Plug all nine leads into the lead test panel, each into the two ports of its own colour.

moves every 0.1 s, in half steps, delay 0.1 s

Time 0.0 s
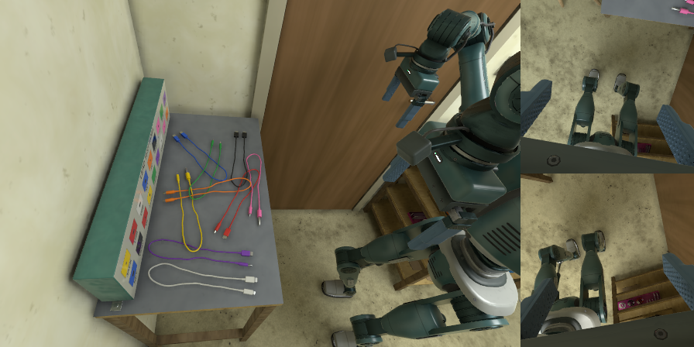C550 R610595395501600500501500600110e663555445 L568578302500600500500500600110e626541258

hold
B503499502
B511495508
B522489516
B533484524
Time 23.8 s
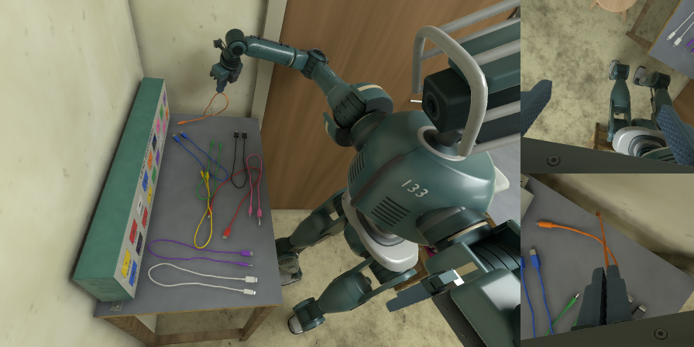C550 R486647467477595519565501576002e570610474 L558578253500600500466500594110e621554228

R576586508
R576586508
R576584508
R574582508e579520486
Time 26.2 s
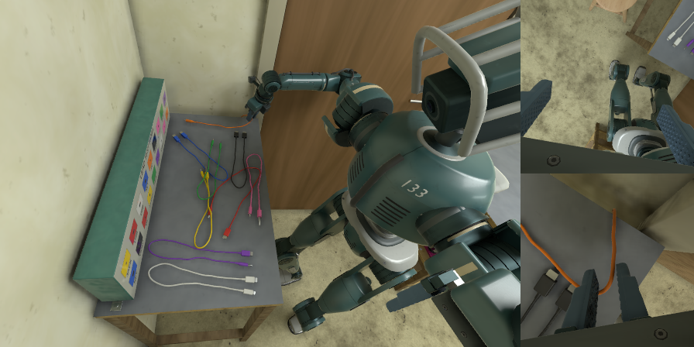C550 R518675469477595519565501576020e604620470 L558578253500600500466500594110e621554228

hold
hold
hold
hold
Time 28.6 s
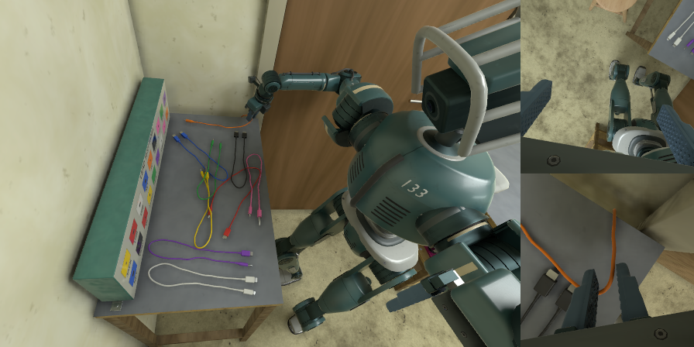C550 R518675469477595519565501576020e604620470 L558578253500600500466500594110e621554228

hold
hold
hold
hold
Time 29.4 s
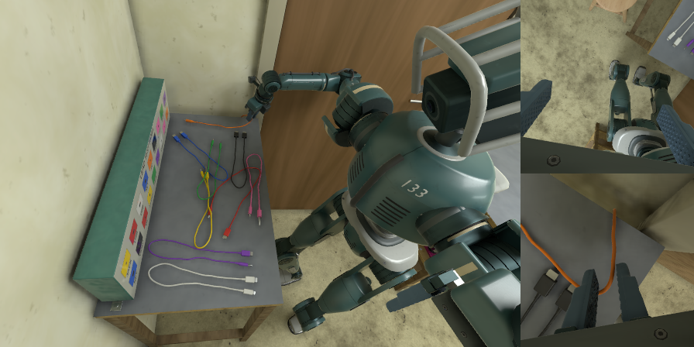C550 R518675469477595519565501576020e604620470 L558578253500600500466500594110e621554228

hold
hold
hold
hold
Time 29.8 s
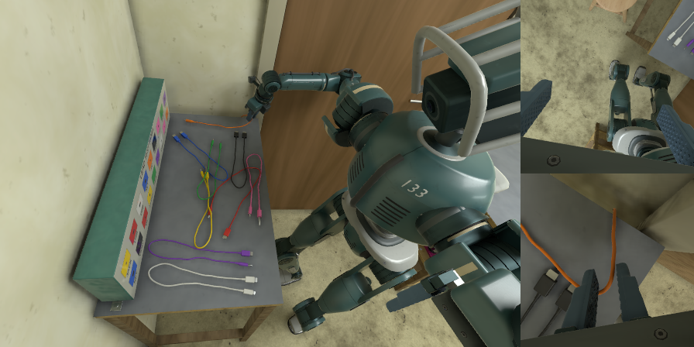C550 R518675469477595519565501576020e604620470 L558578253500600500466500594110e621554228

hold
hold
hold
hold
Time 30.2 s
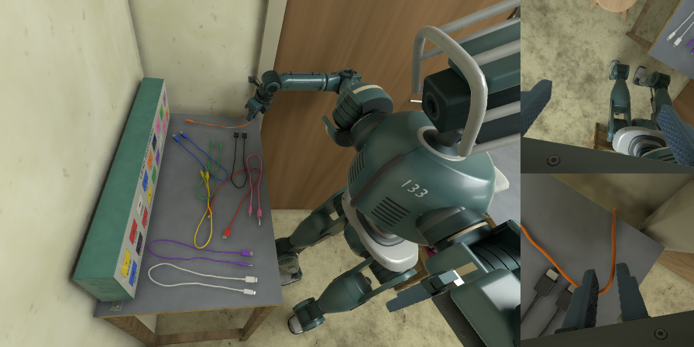C550 R518675469477595519565501576020e604620470 L558578253500600500466500594110e621554228

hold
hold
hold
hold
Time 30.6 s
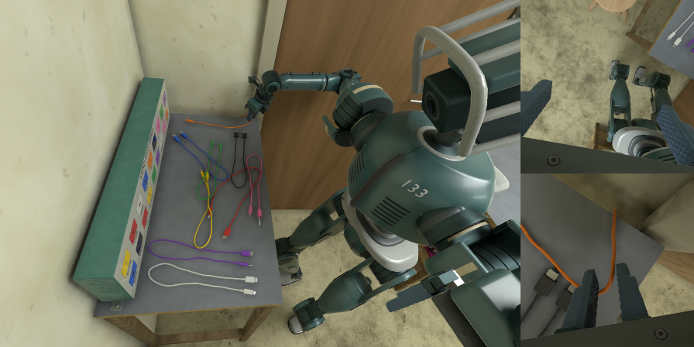C550 R518675469477595519565501576020e604620470 L558578253500600500466500594110e621554228

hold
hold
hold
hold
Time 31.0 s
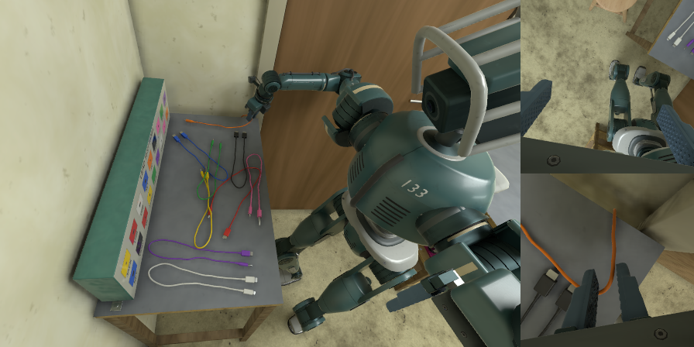C550 R518675469477595519565501576020e604620470 L558578253500600500466500594110e621554228

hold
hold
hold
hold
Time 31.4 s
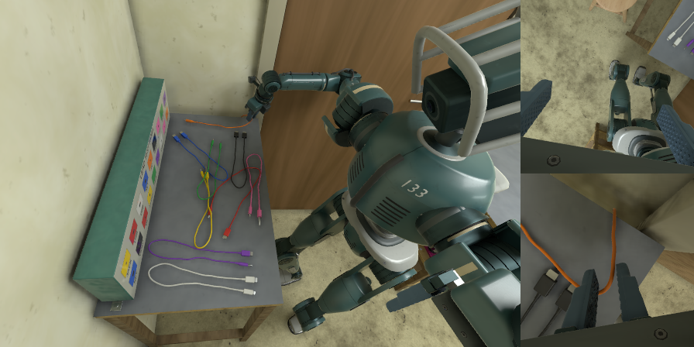C550 R518675469477595519565501576020e604620470 L558578253500600500466500594110e621554228

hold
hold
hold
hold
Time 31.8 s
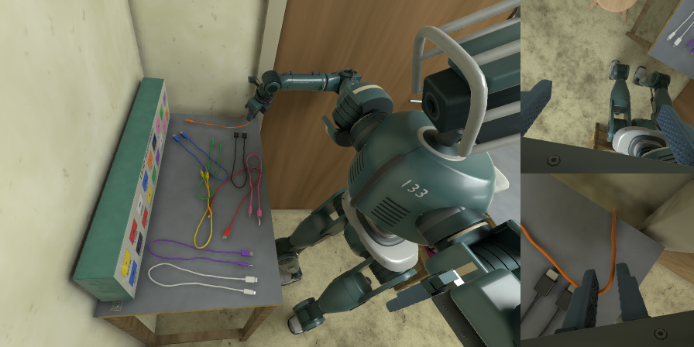C550 R518675469477595519565501576020e604620470 L558578253500600500466500594110e621554228

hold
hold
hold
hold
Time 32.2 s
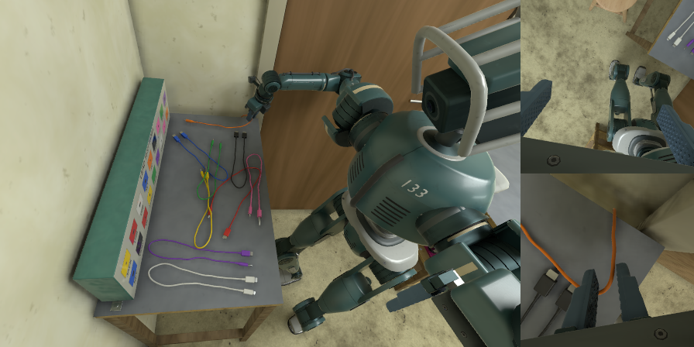C550 R518675469477595519565501576020e604620470 L558578253500600500466500594110e621554228

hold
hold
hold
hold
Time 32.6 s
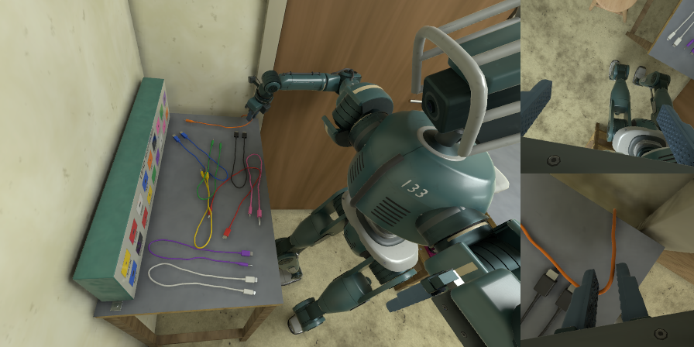C550 R518675469477595519565501576020e604620470 L558578253500600500466500594110e621554228

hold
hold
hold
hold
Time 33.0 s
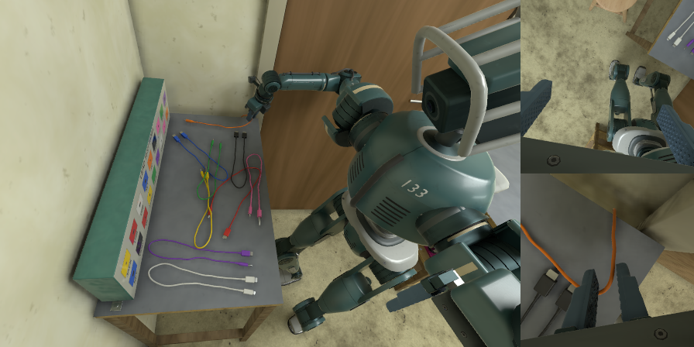C550 R518675469477595519565501576020e604620470 L558578253500600500466500594110e621554228

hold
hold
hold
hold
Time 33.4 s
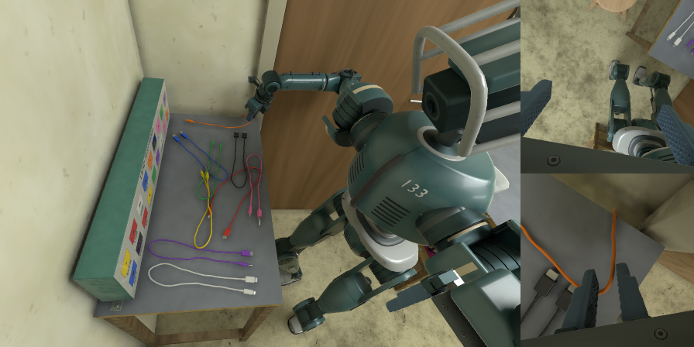C550 R518675469477595519565501576020e604620470 L558578253500600500466500594110e621554228

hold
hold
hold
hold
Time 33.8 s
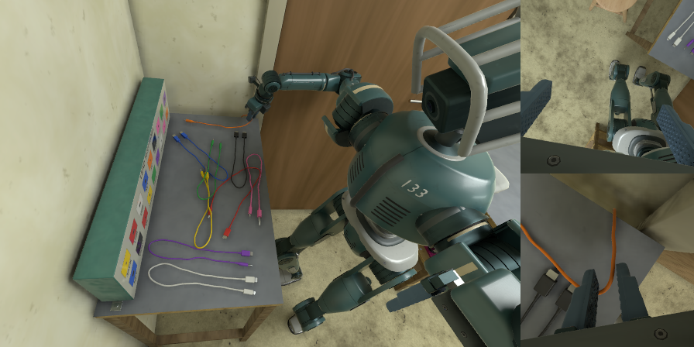C550 R518675469477595519565501576020e604620470 L558578253500600500466500594110e621554228

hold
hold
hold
R500500500500500500490
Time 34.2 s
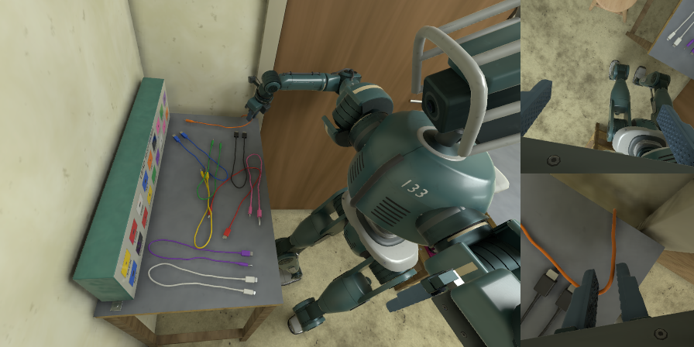C550 R518675469477595519565501576020e604620470 L558578253500600500466500594110e621554228

R500500500500500500490
R500500500500500500490
R500500500500500500494
R500500500500500500495
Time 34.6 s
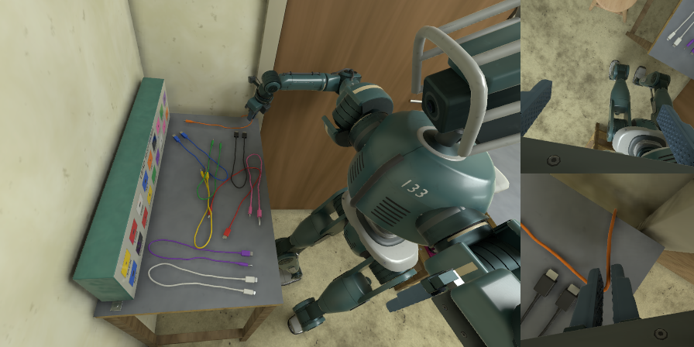C550 R518675469477595519565501576010e604620470 L558578253500600500466500594110e621554228

hold
hold
hold
hold
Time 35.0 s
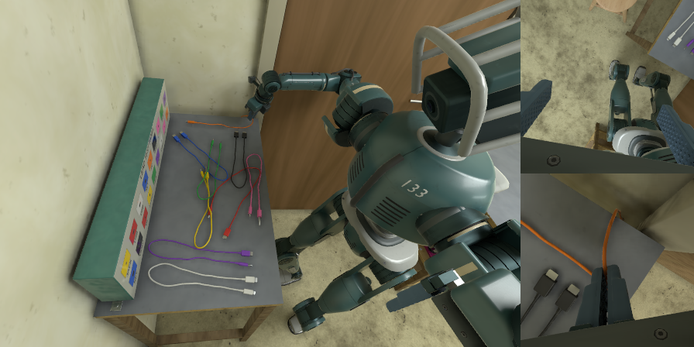C550 R518675469477595519565501576004e604620470 L558578253500600500466500594110e621554228

hold
hold
hold
hold
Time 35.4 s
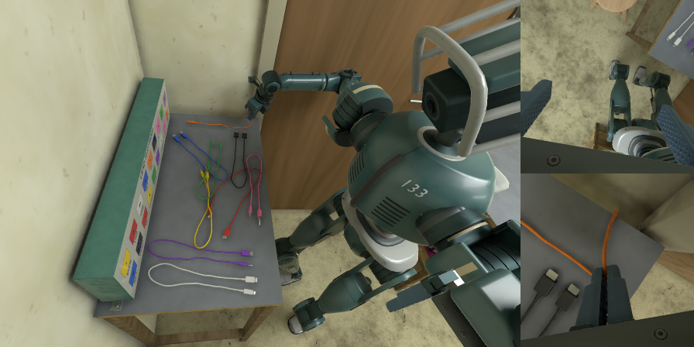C550 R518675469477595519565501576004e604620470 L558578253500600500466500594110e621554228

hold
hold
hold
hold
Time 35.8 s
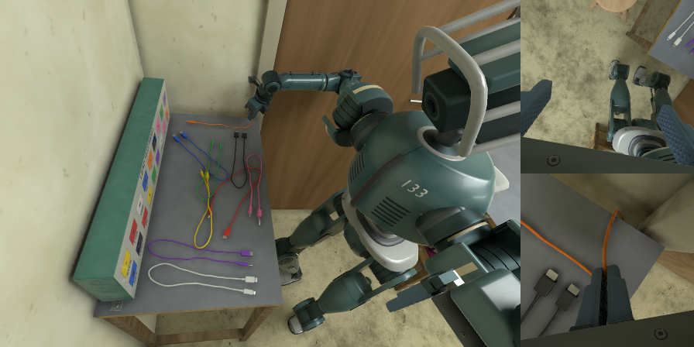C550 R518675469477595519565501576004e604620470 L558578253500600500466500594110e621554228

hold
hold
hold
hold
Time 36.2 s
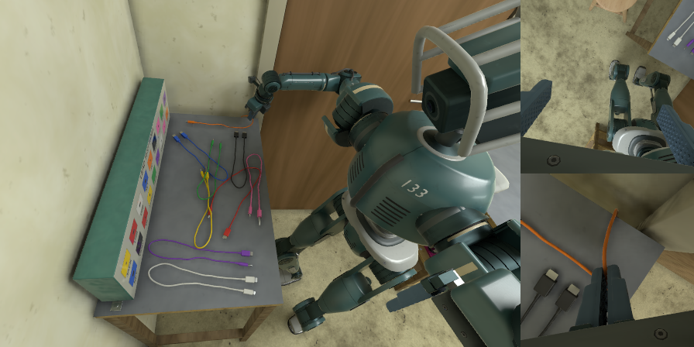C550 R518675469477595519565501576004e604620470 L558578253500600500466500594110e621554228

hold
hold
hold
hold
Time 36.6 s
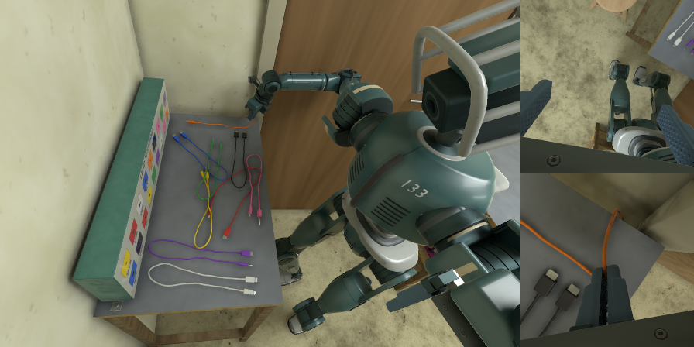C550 R518675469477595519565501576004e604620470 L558578253500600500466500594110e621554228

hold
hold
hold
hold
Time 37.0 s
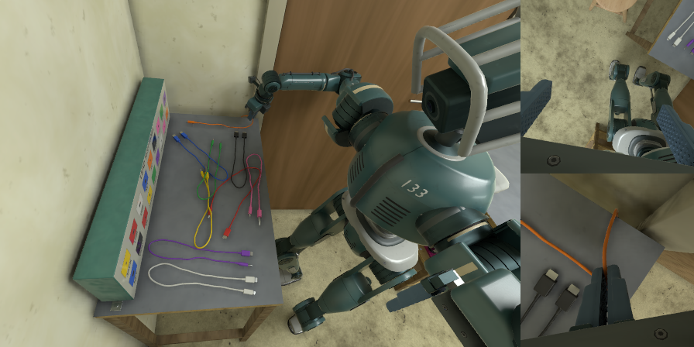C550 R518675469477595519565501576004e604620470 L558578253500600500466500594110e621554228

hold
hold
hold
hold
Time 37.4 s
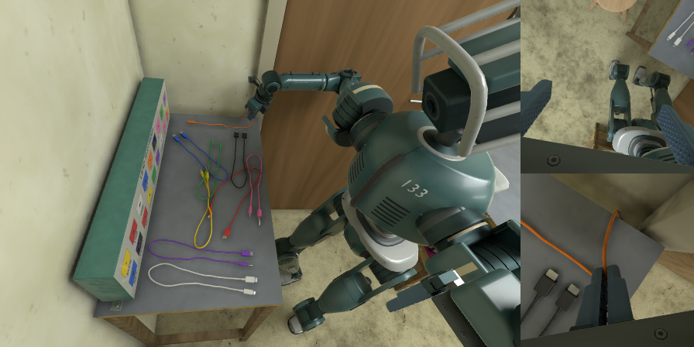C550 R518675469477595519565501576004e604620470 L558578253500600500466500594110e621554228

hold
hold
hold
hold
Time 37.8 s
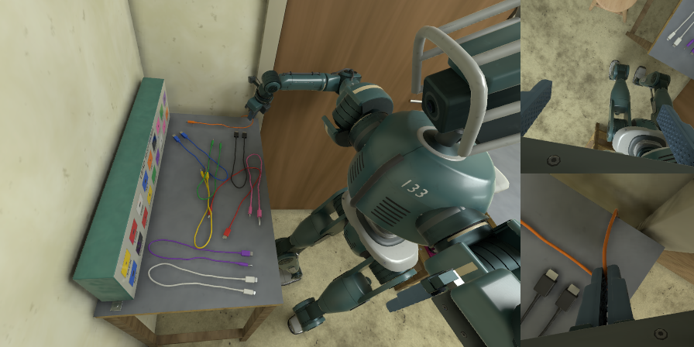C550 R518675469477595519565501576004e604620470 L558578253500600500466500594110e621554228

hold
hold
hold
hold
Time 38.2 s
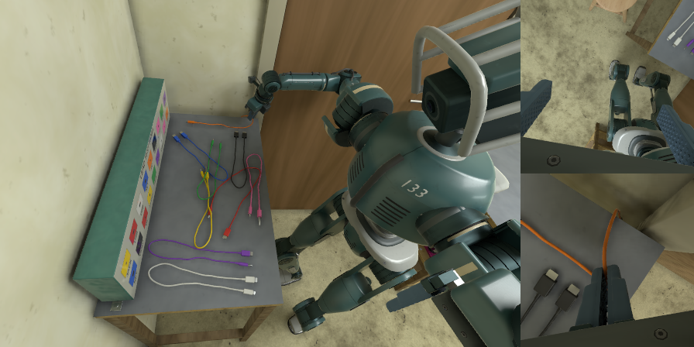C550 R518675469477595519565501576004e604620470 L558578253500600500466500594110e621554228

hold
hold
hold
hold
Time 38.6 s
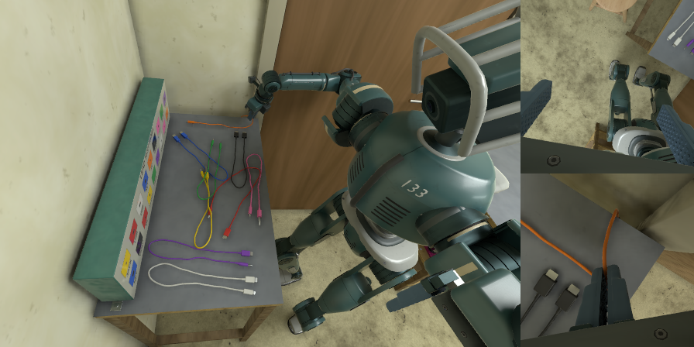C550 R518675469477595519565501576004e604620470 L558578253500600500466500594110e621554228

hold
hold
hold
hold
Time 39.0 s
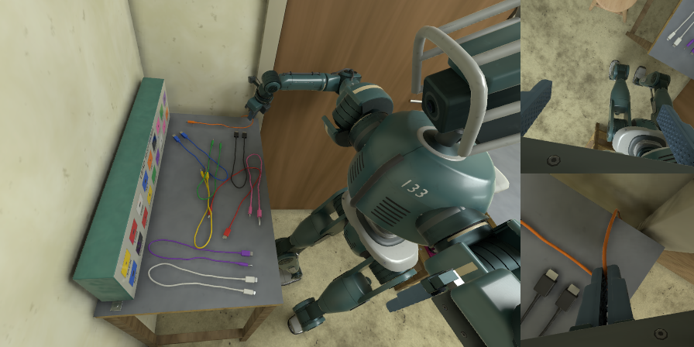C550 R518675469477595519565501576004e604620470 L558578253500600500466500594110e621554228

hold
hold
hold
R490476507
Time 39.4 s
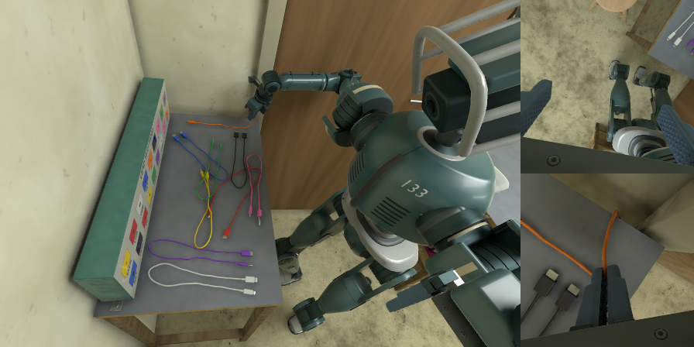C550 R518675469477595519565501576004e604620470 L558578253500600500466500594110e621554228

R479452515
R475434519
R477428519500504498500e469494508
R479424517500508498500
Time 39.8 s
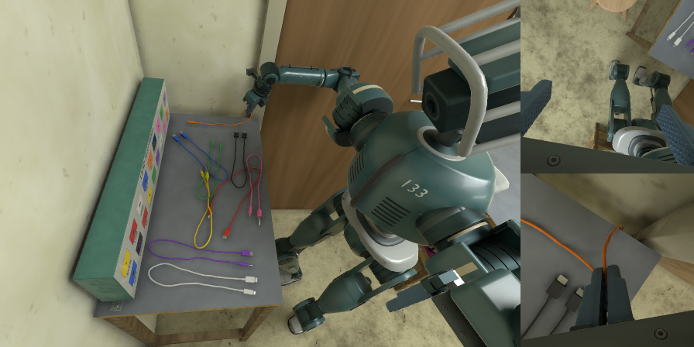C550 R515667471477595519565501576004e601618471 L558578253500600500466500594110e621554228

R481422513498512498500
R487422511498518498500
R489420509498522500500
R494422506498524500500
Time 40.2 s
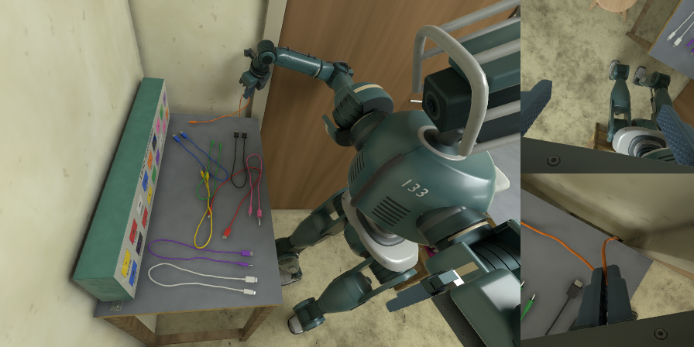C550 R511650474480596519571501570004e594615473 L558578253500600500466500594110e621554228

R496422504498524498500e463462508
R498420500498524498500e469448508
R504420496498524498500e476448507
R511422491498522498500e482458505
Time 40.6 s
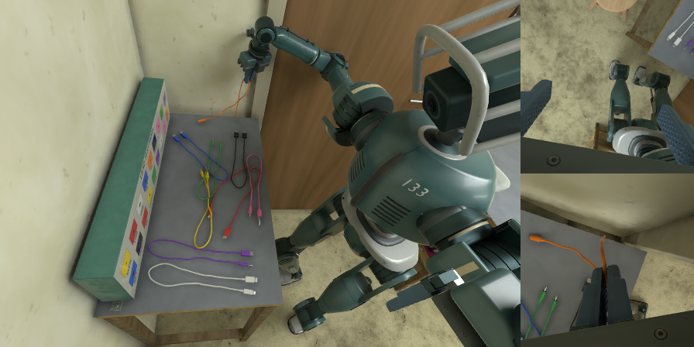C550 R510634475484597521582501557004e587608475 L558578253500600500466500594110e621554228

R515426487498518500500e484464503
R519430483500512502500e490472499 Le500500500
R523428479500508500500e496468500
R511466489
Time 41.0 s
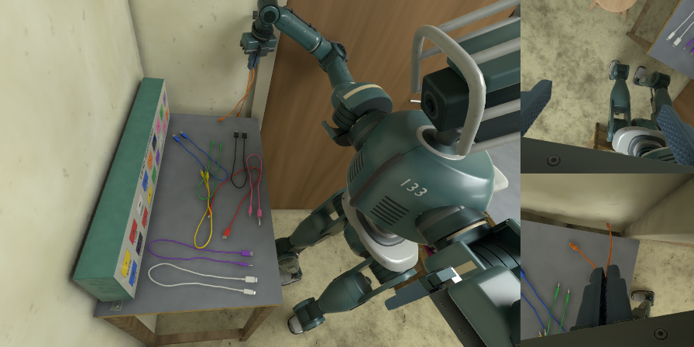C550 R513619473488597521589501546003e584601475 L558578254500600500466500594110e621554228

R500500500
hold
hold
hold
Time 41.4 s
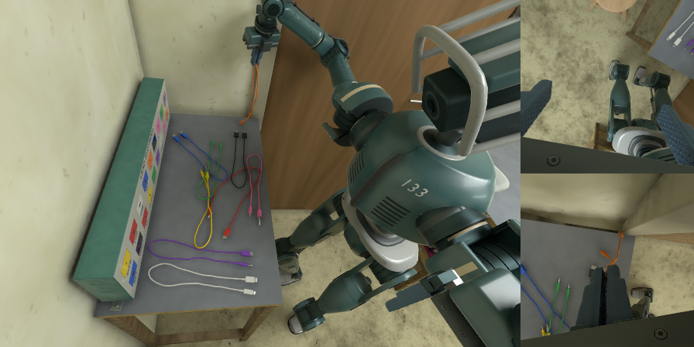C550 R514615472489597521590500545003e584598475 L558578254500600500466500594110e621554228

hold
hold
hold
R472492492
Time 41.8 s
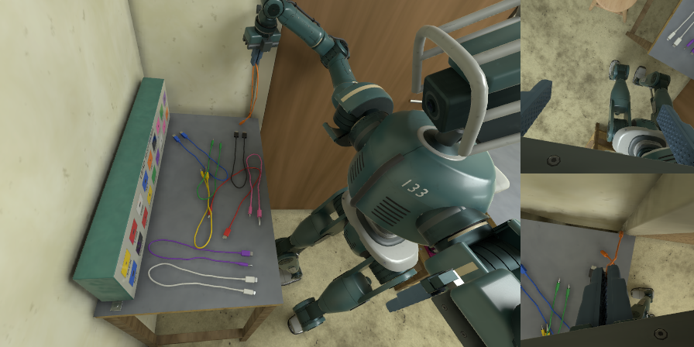C550 R514615472489597521589500545003e584598475 L558578253500600500466500594110e621554228

R443482487e446484497
R425478484e426474492
R425480484e429474488
R435482484e435482486
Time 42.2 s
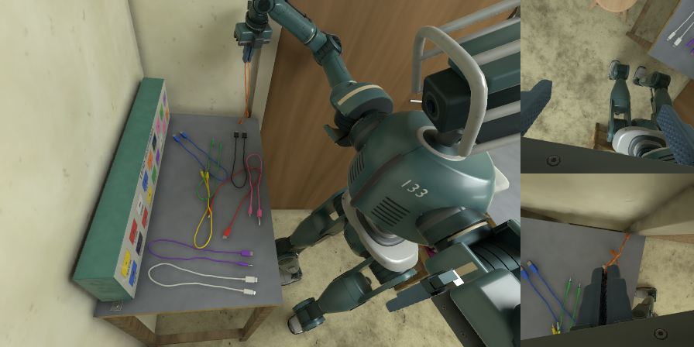C550 R505612470489597521589500545003e574595474 L558578253500600500466500594110e621554228

R453488489e457490490
R466492494e469492490
R470492494500500502500e472490490
R470494494e472490490
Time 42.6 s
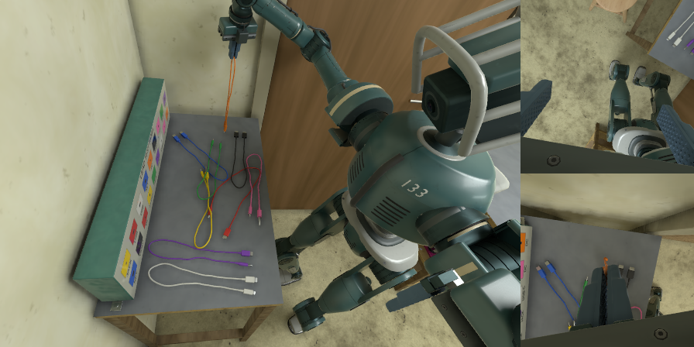C550 R494609468489597522589500545003e563592472 L558578253500600500466500594110e621554228

R470494494e472492490
R470494496500502500500e480484491
R468494496e487466489
R466494494e491446485
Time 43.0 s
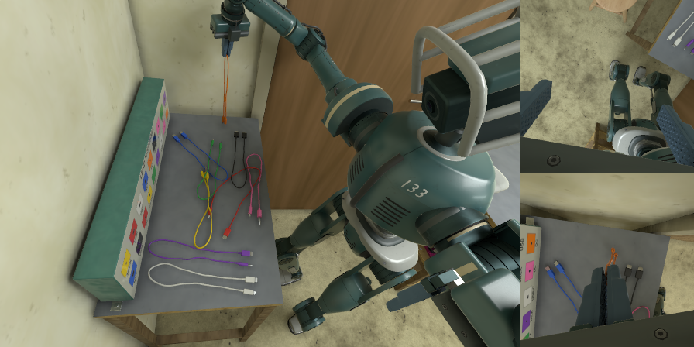C550 R488607467489597522590500544003e558590470 L558578253500600500466500594110e621554228

R464492492e493438482
R464492492e491438477
R460492494e485438473
R442494491e467426454
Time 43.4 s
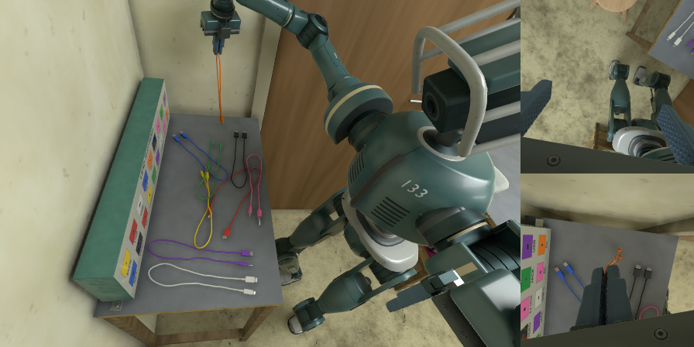C550 R480606465489597522590500544003e556578466 L558578253500600500466500594110e621555228

R421498488e443432439
R413518483
R425542486
R464568494
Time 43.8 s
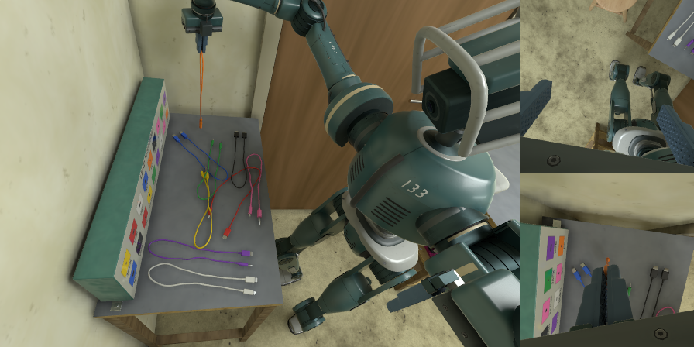C550 R466606462489597522590500544003e545565455 L558578253500600500466500594110e621554228

R504584498
R536588502
R550584501
R556578499
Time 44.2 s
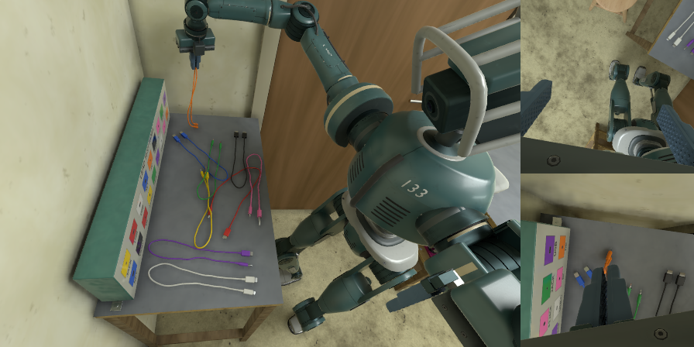C550 R464621461489597522590500544003e544571458 L558578253500600500466500594110e621554228

R558572497500498500500e549562547
R556564495e546536533
R554560495e543502518
R556560497
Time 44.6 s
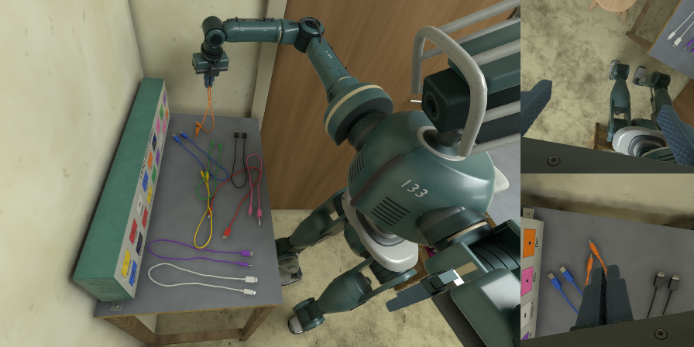C550 R475637461488597522590501545003e554582467 L558578254500600500466500594110e621554228

R564566498500500498500
R570570498
R572570500
R572568500498498500500
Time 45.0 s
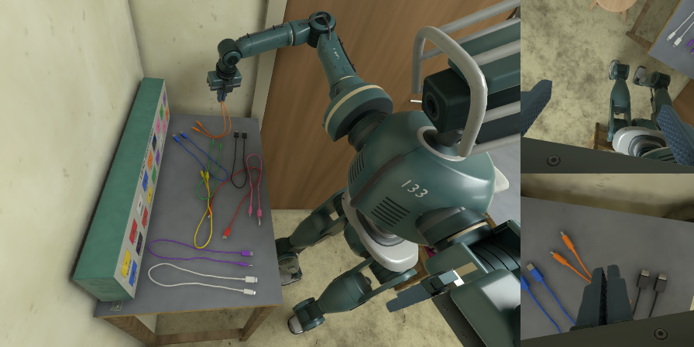C550 R488651460489597522590500544003e563577468 L558578253500600500466500594110e621554228

R570568500
R572570498
R570570498
R570568498
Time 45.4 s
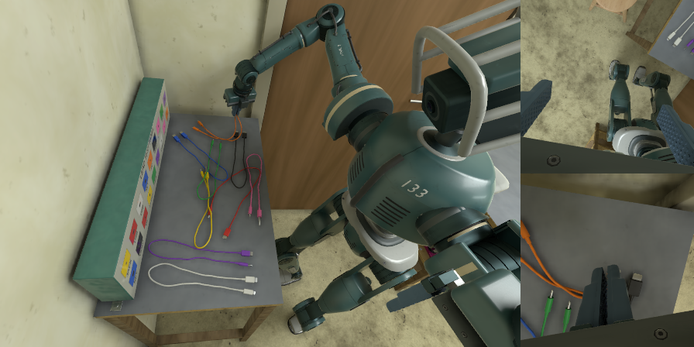C550 R503665460488597521590501545003e568571468 L558578253500600500466500594110e621554228

R568566498
R562562497
R552552499
R536534500500500500521
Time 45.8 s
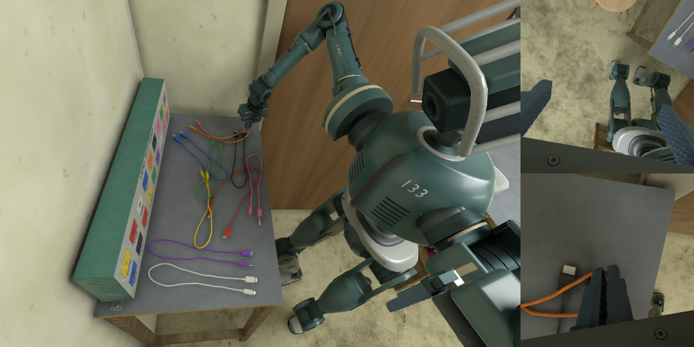C550 R517679460488597522590501544003e569570467 L558578253500600500466500594110e621554228

R518516499
hold
hold
hold
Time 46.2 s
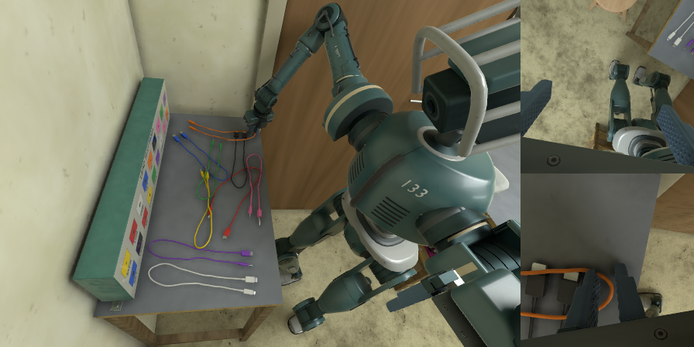C550 R521684460488597522590501544022e568571468 L558578253500600500466500594110e621554228

hold
R500484500
R500454502
R498422500
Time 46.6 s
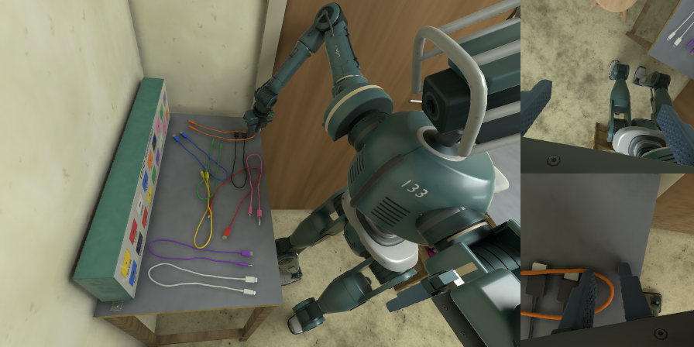C550 R521683460489597522590501544024e569570467 L558578253500600500466500594110e621554228

R494402494
R491400485500500498500
R489412481
R489438481
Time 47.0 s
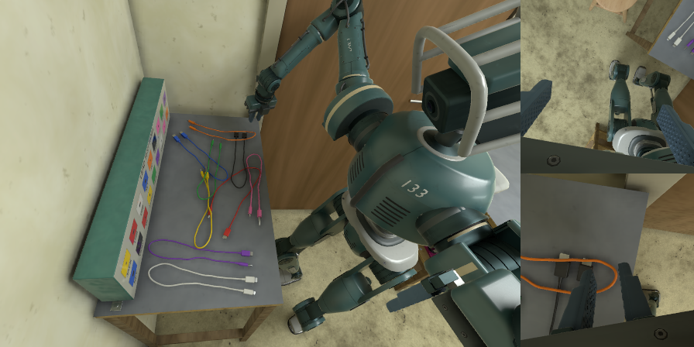C550 R521664459489597522590501544024e577558462 L558578253500600500466500594110e621554228

R495470490
hold
hold
hold
